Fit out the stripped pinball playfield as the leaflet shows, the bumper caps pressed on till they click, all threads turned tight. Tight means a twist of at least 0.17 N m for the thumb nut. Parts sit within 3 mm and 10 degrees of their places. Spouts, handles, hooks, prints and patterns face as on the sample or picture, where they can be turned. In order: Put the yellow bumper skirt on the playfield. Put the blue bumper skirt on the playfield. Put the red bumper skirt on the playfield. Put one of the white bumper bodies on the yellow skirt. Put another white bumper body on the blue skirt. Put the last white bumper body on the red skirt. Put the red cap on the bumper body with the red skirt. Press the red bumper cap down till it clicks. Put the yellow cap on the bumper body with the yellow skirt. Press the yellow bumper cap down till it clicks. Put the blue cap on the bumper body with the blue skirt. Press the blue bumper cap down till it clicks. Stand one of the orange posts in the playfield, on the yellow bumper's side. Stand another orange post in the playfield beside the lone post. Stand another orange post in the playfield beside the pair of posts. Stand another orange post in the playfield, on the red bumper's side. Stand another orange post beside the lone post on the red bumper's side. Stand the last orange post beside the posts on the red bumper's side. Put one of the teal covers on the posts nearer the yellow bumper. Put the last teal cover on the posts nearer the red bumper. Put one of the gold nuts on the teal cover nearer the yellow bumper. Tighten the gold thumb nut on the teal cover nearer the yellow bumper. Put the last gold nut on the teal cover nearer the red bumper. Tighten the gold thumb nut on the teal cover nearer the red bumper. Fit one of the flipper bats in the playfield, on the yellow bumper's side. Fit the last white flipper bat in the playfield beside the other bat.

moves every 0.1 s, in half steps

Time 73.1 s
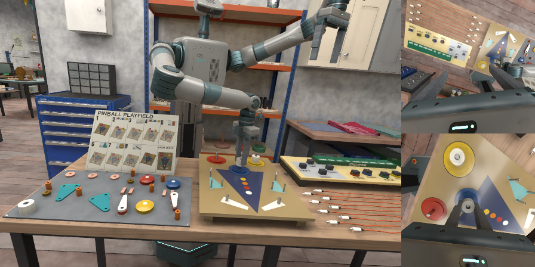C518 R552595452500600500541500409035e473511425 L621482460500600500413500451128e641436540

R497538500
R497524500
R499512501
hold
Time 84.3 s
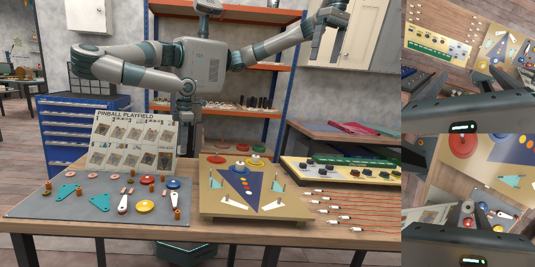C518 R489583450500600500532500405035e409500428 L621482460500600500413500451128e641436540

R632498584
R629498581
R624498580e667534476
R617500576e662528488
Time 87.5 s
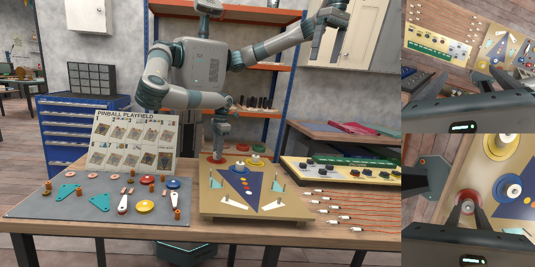C518 R528598474500600500532500405035e459520426 L621482460500600500413500451128e641436540

hold
hold
R497500500500500500535
hold
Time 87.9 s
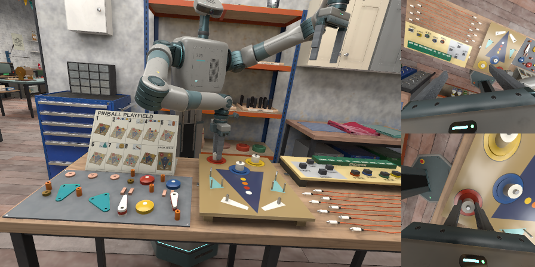C518 R527599475500600500532500405054e459520426 L621482460500600500413500451128e641436540

hold
hold
R499494501
R499478501
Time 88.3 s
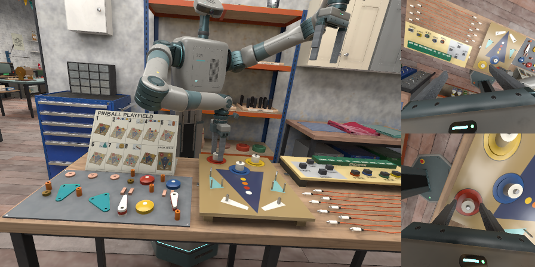C518 R527599474500600500532500405070e459520426 L621482460500600500413500451128e641436540

R496456499
R481438485
R459432468e448442477
R429444444
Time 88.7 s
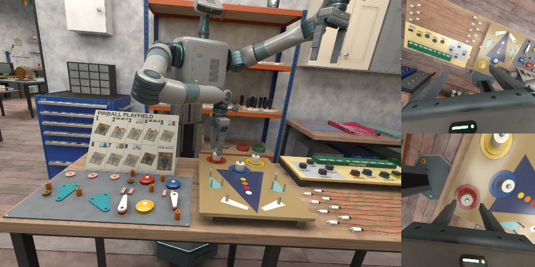C518 R526591473500600500532500405070e457516424 L621482460500600500413500451128e641436540

R406462425
R389480411
R379490404
R373494404e333454521
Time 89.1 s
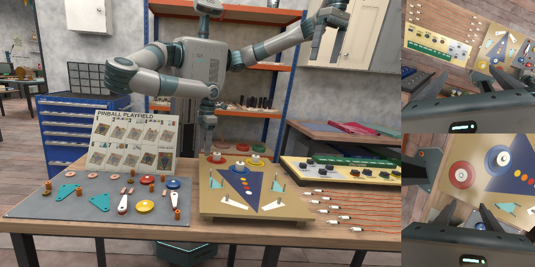C518 R508587458500600500532500405070e435508422 L621482460500600500413500451128e641436540

R371496407e336454532
R368498413e341454542
R364498418
R359500426
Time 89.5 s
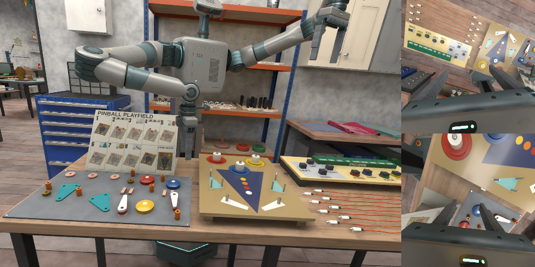C518 R491587445500600500533500405070e409501428 L621482460500600500413500451128e641436540

R357500435
R354504446
R358510457
R372528468
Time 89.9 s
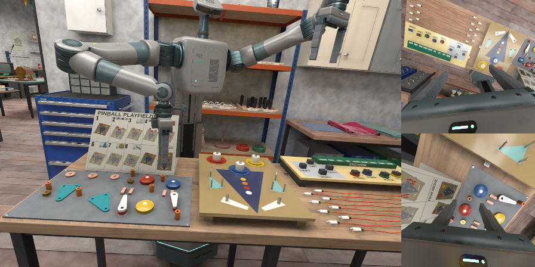C518 R466588435501600500532500405070e387496440 L621482460500600500413500451128e641436540

R393546476
R423564484e462498533
R451570488
R474564496
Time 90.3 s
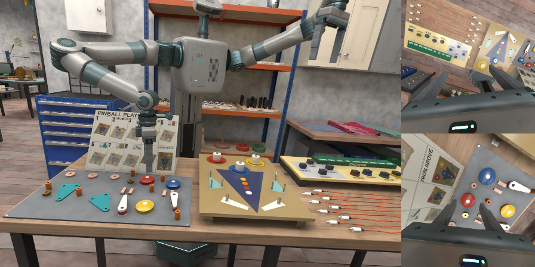C518 R454597432500600500532500405070e378495447 L621482460500600500413500451128e641436540

R487552499500500500500
R496534502
hold
hold
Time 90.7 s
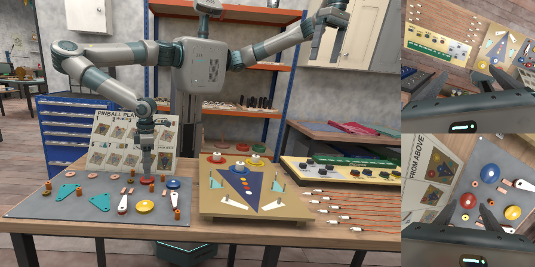C518 R453603431500600500532500405070e378497447 L621482460500600500413500451128e641436540

hold
R500500503
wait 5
R503496503
R504496504
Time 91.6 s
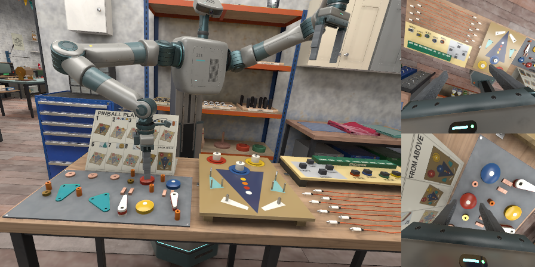C518 R453603431500600500532500405070e379497447 L621482460500600500413500451128e641436540

hold
hold
hold
hold
R500514503
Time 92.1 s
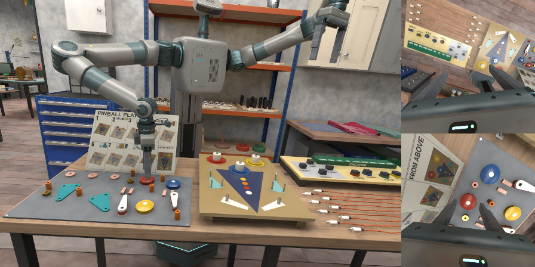C518 R453603432500600500532500405070e379497447 L621482460500600500413500451128e641436540

R501530501499500501500
R500542503
R500544503
R500536503
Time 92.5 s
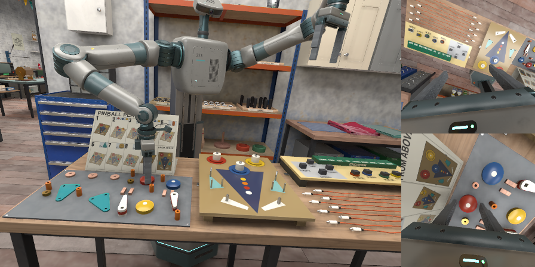C518 R453609432500600500532500405070e381499446 L621482460500600500413500451128e641436540

R500524503
R500512503
hold
hold
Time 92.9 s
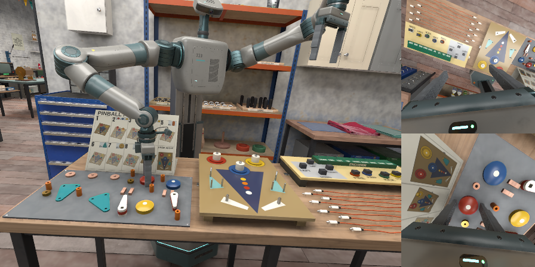C518 R453612432500600500533500405070e382501445 L621482460500600500413500451128e641436540

hold
R501498501500500500460
R501498501500500500460
R501498501500500500460
R500498503500500500490
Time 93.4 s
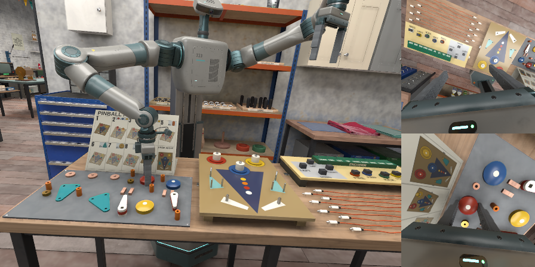C518 R453612432500600500532500405056e382501445 L621482460500600500413500451128e641436540

R500496503500500500490
R500480503500500500490
R500458503
R504430504
R510410507
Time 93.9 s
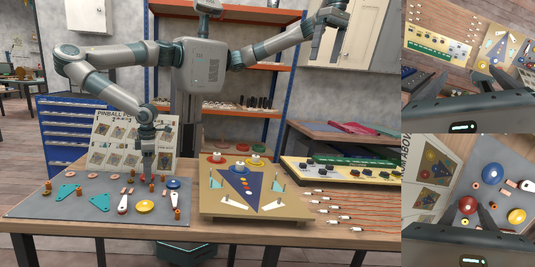C518 R453607432500600500532500405056e380499446 L621482460500600500413500451128e641436540

R525396512
R540392515
R565402524e531480469
R587420533e560490449
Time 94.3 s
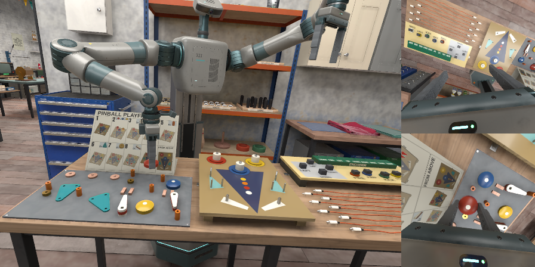C518 R457594433500600500532500405056e380495445 L620482460500600500413500451128e641436540

R608444539e584506434
R621468548e609516424
R630484556
R632492563
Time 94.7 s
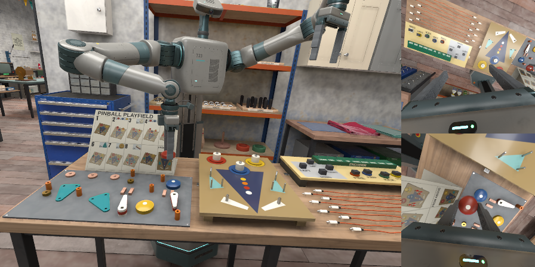C518 R476585440499600500532500405056e394496435 L621482460500600500413500451128e641436540

R631496570
R628498576
R626498579e653536450
R623498582500500497500e657534461
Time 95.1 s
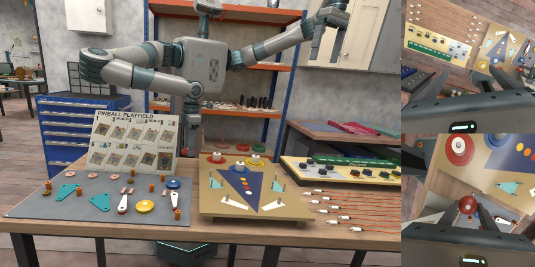C518 R493585449499600500532500405056e417502426 L621482460500600500413500451128e641436540

R619498586e657532470
R615498588
R608500587
R600502580
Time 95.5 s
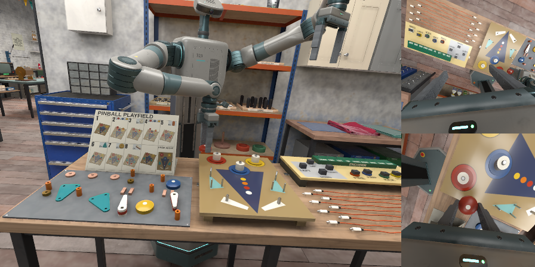C518 R512585462500600500532500405056e441507422 L621482460500600500413500451128e641436540

R589510572
R572516560
R549520541
R525522523
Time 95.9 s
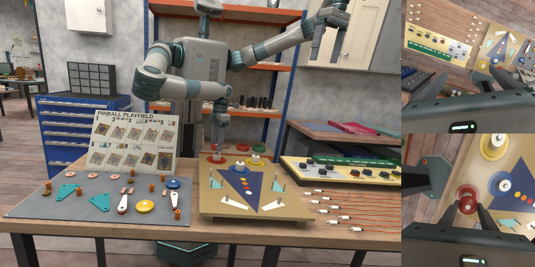C518 R526587473500600500532500405056e459513423 L621482460500600500413500451128e641436540

R509518511
R502512504
R499506501
hold
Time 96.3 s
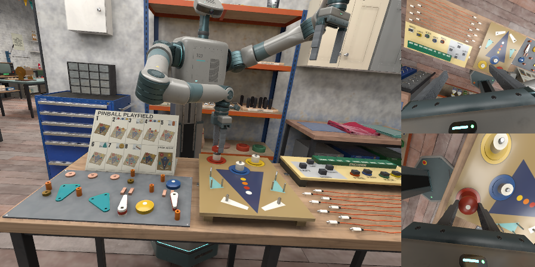C518 R528590475500600500532500405056e460515424 L621482460500600500413500451128e641436540

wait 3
R499498501
hold
hold
R497498500
hold
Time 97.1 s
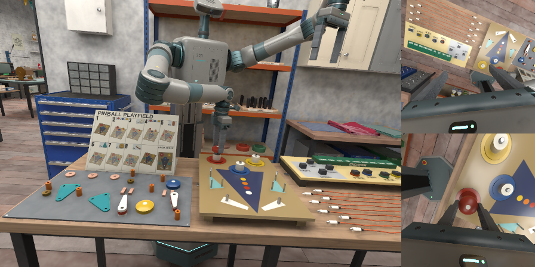C518 R528590474500600500532500405056e460515424 L621482460500600500413500451128e641436540

hold
hold
R499504501
R497510503
R497514503e501502501
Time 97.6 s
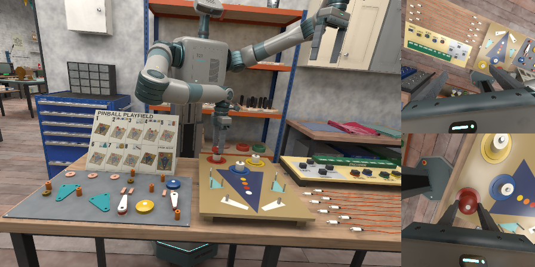C518 R528590474500600500532500405056e460515424 L621482460500600500413500451128e641436540

R497516503
R499514501
R499514501
hold
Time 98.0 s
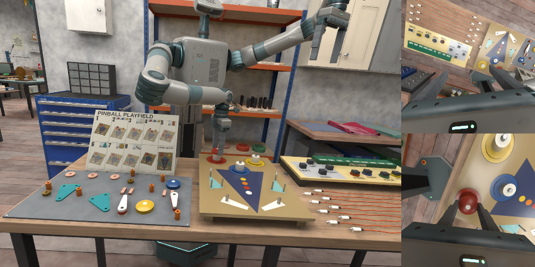C518 R528593474500600500532500405056e460516424 L621482460500600500413500451128e641436540

hold
hold
R499500501
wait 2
R499500501500500500513
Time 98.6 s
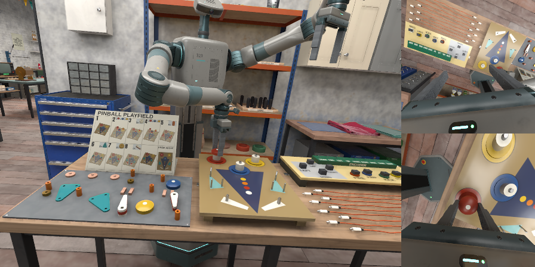C518 R528593474500600500532500405059e460516424 L621482460500600500413500451128e641436540

hold
hold
hold
R497492500
R497480500
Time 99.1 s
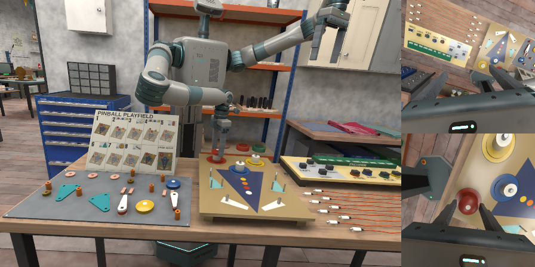C518 R528593474500600500532500405069e460517424 L621482460500600500413500451128e641436540

R497470500
R497464503
R497468503
R499478501
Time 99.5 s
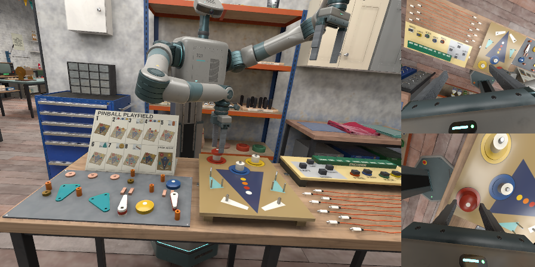C518 R527589474500600500533500405069e460514424 L621482460500600500413500451128e641436540

R499488501
hold
hold
hold
R499498501500500500460
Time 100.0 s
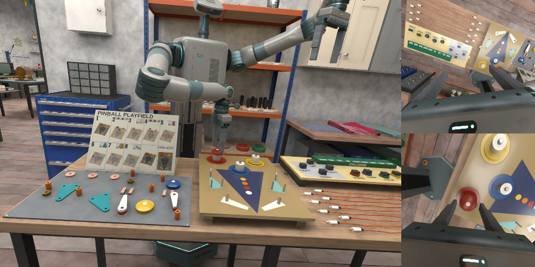C518 R527588474500600500532500405069e460513423 L621482460500600500413500451128e641436540

R499498501500500500460
R499498501500500500460
R499498501500500500470
hold
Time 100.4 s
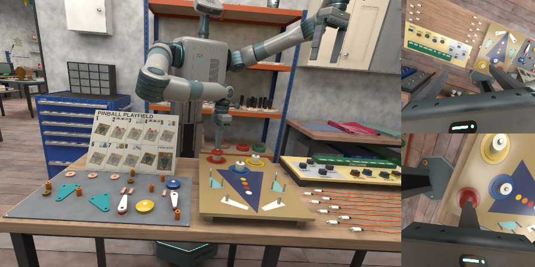C518 R527588474500600500532500405000e460513423 L621482460500600500413500451128e641436540

hold
R497502500
R499510501
R499512501
hold
